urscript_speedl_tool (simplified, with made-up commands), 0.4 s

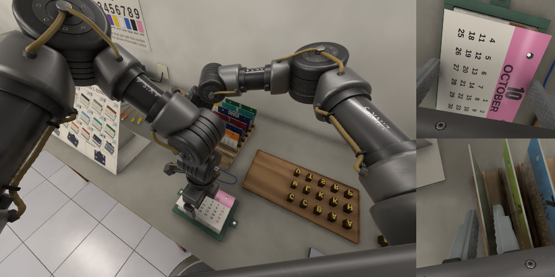R -124 491 486, -47 82 32, 55 -2 84, 19. L -18 517 203, 0 100 0, 50 0 87, 104. Base. Head -6 50. Camera 583, 0 76 65, 100 0 0

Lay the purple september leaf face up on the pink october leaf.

right: speedl(in_tool([-0.002, 0.000, 0.001, 0.00, 0.00, 0.00]), a=5)
right: rq_move(255)
left: speedl(in_tool([-0.001, -0.002, 0.052, 0.00, 0.00, 0.00]), a=5)
left: rq_move(28)
set_base([0.000, 0.000, 0.000])
set_head([0.00, 0.00])
